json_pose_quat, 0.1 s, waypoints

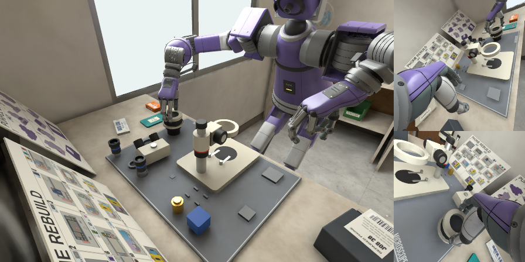R 481 -251 96, 0 0 -100, 87 50 0, 66, tips 15 8 125, 24 90 125, 6 88 125, -10 40 61. L 445 239 216, 0 0 -100, -77 64 0, 54, tips 15 -12 124, 23 -81 125, 6 -82 125, -10 -40 66. Base. Camera 932 361 514, -58 -60 -55, -72 69 -1
{"right": {"position": [0.481, -0.251, 0.096], "rotation": [0.001, -0.500, -0.866, -0.001], "gripper": 0.066, "thumb": [0.015, 0.008, 0.125], "index": [0.024, 0.090, 0.125], "middle": [0.006, 0.088, 0.125], "ring": [-0.010, 0.040, 0.061]}, "left": {"position": [0.445, 0.239, 0.216], "rotation": [0.000, 0.424, -0.906, -0.001], "gripper": 0.054, "thumb": [0.015, -0.012, 0.124], "index": [0.023, -0.081, 0.125], "middle": [0.006, -0.082, 0.125], "ring": [-0.010, -0.040, 0.066]}, "base": [0.000, 0.000, 0.000]}

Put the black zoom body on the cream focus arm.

{"right": {"position": [0.482, -0.251, 0.111], "gripper": 0.052, "thumb": [0.018, 0.044, 0.117], "index": [0.023, 0.070, 0.124], "middle": [0.005, 0.068, 0.121], "ring": [-0.010, 0.041, 0.058]}, "left": {"position": [0.446, 0.238, 0.215], "rotation": [0.003, 0.426, -0.905, 0.002], "gripper": 0.055, "thumb": [0.015, -0.011, 0.124], "index": [0.023, -0.082, 0.125], "middle": [0.006, -0.081, 0.125]}}
